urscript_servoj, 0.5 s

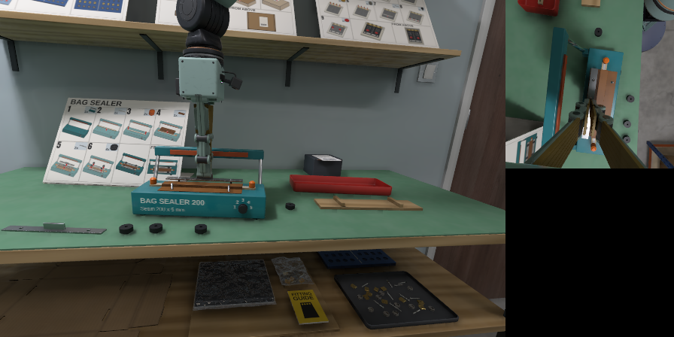R joints 41 33 107 0 40 146, 579 -478 102, 0 0 -100, 13 99 0, 3. Torso joints 25. Base. Camera 540 101 237, -14 -96 -23, -99 13 4
servoj([0.7177, 0.5780, 1.8685, 0.0026, 0.6972, 2.5557])
rq_move(251)
set_torso([0.025])
set_base([0.000, 0.000, 0.0000])

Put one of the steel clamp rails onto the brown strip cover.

servoj([0.7177, 0.5876, 1.8745, 0.0027, 0.6806, 2.5556])
rq_move(255)
